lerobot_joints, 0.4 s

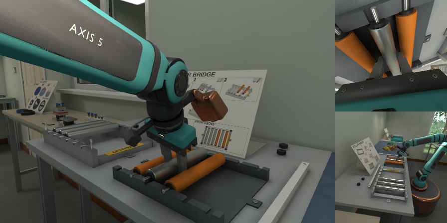R joints 7 -26 132 7 49 11, 477 -27 39, 44 5 -90, 32 92 21, 35. Camera 14 -207 248, 91 39 -16, 39 -92 -1
{"j1.pos": 6.8, "j2.pos": -26.1, "j3.pos": 131.5, "j4.pos": 7.5, "j5.pos": 49.1, "j6.pos": 11.4, "grip.pos": 32}

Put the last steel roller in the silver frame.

{"j1.pos": 8.9, "j2.pos": -26.3, "j3.pos": 131.6, "j4.pos": 12.4, "j5.pos": 49.8, "j6.pos": 7.1, "grip.pos": 32}
